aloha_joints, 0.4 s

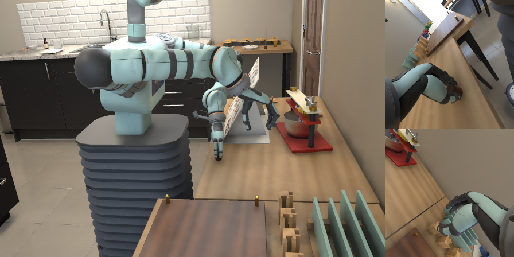R joints 52 107 -43 120 105 -57 42, 450 -369 252, 0 0 -100, 98 20 0, 39, tips 12 13 104, 20 65 105, 5 66 105. L joints 78 31 -95 118 51 -52 61, 305 -66 25, 0 0 -100, -26 97 0, 17, tips 12 -20 105, 21 -48 107, 6 -52 106. Torso joints 264. Base. Camera 438 -1272 605, -17 92 -36, 99 15 -7
[1.355, 0.547, -1.660, 2.068, 0.890, -0.905, 1.067, 0.21, 0.012, -0.020, 0.105, 0.021, -0.048, 0.107, 0.006, -0.052, 0.106, 0.902, 1.865, -0.752, 2.093, 1.837, -1.004, 0.732, 0.49, 0.012, 0.013, 0.104, 0.020, 0.065, 0.105, 0.005, 0.066, 0.105, 0.264, 0.000, 0.000, 0.000]

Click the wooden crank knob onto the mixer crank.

[1.436, 0.591, -1.629, 2.112, 0.987, -0.918, 1.077, 0.01, 0.014, -0.035, 0.102, 0.019, -0.042, 0.104, 0.005, -0.045, 0.103, 0.902, 1.865, -0.752, 2.093, 1.836, -1.003, 0.732, 0.49, 0.013, 0.013, 0.104, 0.020, 0.066, 0.105, 0.005, 0.066, 0.105, 0.264, 0.000, 0.000, 0.000]
